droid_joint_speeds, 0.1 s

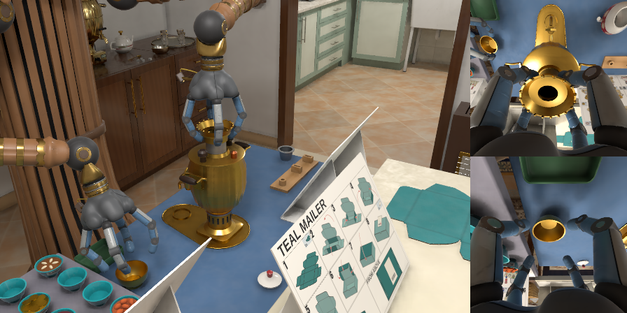R joints 74 71 -122 122 36 -65 20, 576 -316 785, 37 0 -93, 66 70 27, 104, tips 0 -62 179, 62 0 179, 0 62 179, -62 0 179. L joints 25 95 -99 103 92 -78 32, 640 -10 1019, 2 -4 -100, -70 71 -4, 63, tips 0 39 178, 40 0 178, 0 -43 178, -41 0 178. Torso joints 359. Base. Camera 1306 -900 1504, -50 74 -45, 83 55 -2

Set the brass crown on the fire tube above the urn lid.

[0.00, 0.00, 0.00, -0.01, 0.00, 0.00, 0.00, 0.47, 0.000, 0.000, 0.000, 0.000, 0.000, 0.000, 0.000, 0.000, 0.000, 0.000, 0.000, 0.000, -0.02, -0.04, -0.03, -0.02, -0.04, 0.02, 0.00, 0.75, 0.000, 0.000, 0.000, 0.000, 0.000, 0.000, 0.000, 0.000, 0.000, 0.000, 0.000, 0.000, 0.000, 0.000, 0.000, 0.00]
